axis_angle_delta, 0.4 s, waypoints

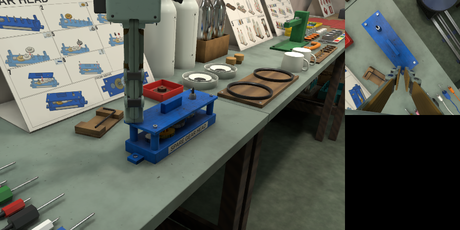R 838 384 92, 0 0 -100, -71 70 0, 14. Base. Camera 464 774 331, 53 -73 -42, -80 -60 4

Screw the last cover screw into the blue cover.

position: 0.0 0.1 0.0; rotation: -0.25 0.05 0.97 0.8
base: 0.0 0.0 0.0
